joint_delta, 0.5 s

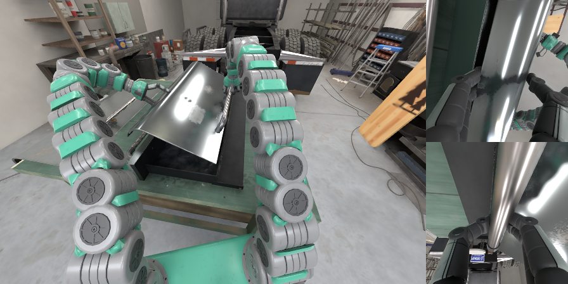R joints 1 16 1 8 -6 25 -81, 845 -272 1085, 41 -9 -91, 19 98 -1, 0, tips 0 -9 143, 12 1 144, -12 9 145. L joints -7 19 15 4 42 38 88, 748 117 1130, 0 -83 -55, 0 -55 83, 51, tips 0 59 144, 12 -7 144, -12 -10 145. Camera 31 -15 1495, 70 -13 -70, -18 -98 0

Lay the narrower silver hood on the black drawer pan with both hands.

R474511488503517483551500t500516491i500489494m500484492 L684529407473587510522485t500473500i500515493m500515494
